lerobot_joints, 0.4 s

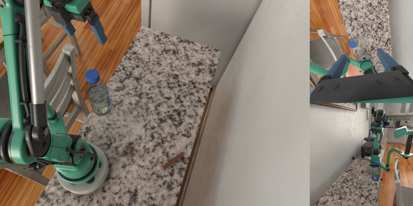R joints -61 -14 43 -10 85 -161, 127 162 1190, 20 0 -98, 65 -74 14, 71. Camera 96 -217 1534, 25 43 -87, 91 -41 6
{"j1.pos": -60.6, "j2.pos": -14.1, "j3.pos": 42.6, "j4.pos": -10.2, "j5.pos": 84.5, "j6.pos": -160.7, "grip.pos": 93}

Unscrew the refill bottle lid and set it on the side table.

{"j1.pos": -59.9, "j2.pos": -20.9, "j3.pos": 59.1, "j4.pos": -5.5, "j5.pos": 85.5, "j6.pos": -149.8, "grip.pos": 75}
